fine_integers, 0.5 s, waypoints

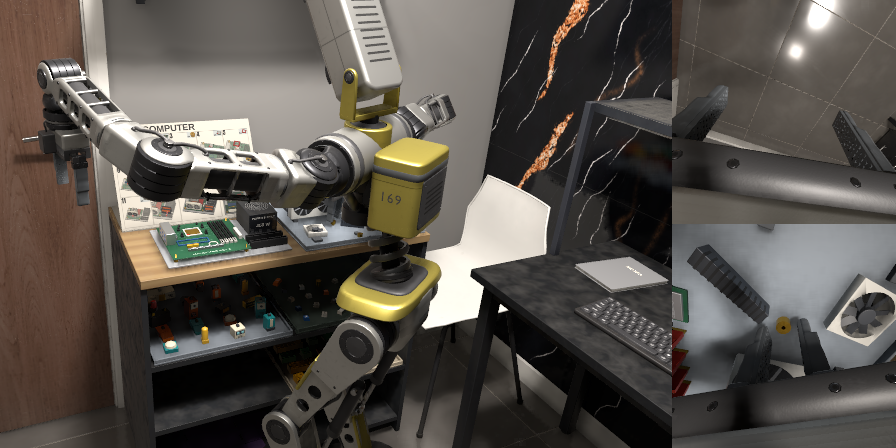R 291 -354 37, 10 0 -99, 7 100 0, 28. L 433 443 332, 0 0 -100, -92 39 0, 110. Base. Camera -513 1184 798, 42 -81 -41, -87 -49 7
29057,-35356,3672,1009,30364,-13,2808,43300,44330,33229,17370,-26173,38,11000,0,0,0

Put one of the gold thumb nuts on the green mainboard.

29057,-35356,2872,1024,30354,-29,2308,43249,44272,33257,17370,-26172,41,11000,-1,-2,-4
